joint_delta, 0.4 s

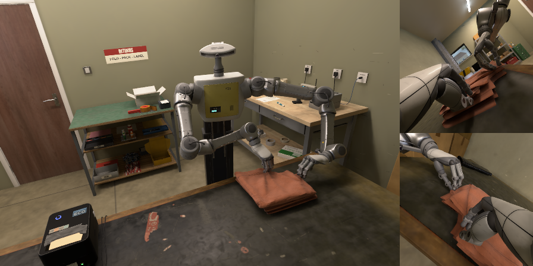R joints 56 12 -83 114 18 -87 88, 461 176 52, -3 10 -99, 92 39 1, 9, tips 16 38 134, 24 63 135, 7 63 135, -12 63 132. L joints 46 76 -95 87 23 56 33, 549 328 48, 20 -63 -75, -22 72 -66, 3, tips 16 -38 135, 24 -57 134, 6 -59 135, -11 -55 132. Torso joints 773. Base. Camera 1448 -247 768, -91 7 -42, 11 99 -8

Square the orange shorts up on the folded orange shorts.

R498501499498500505500504t500501500i500500500m501509504r501500500 L492504504518502492491497t501490497i500501500m500501499r500500500 B500500500
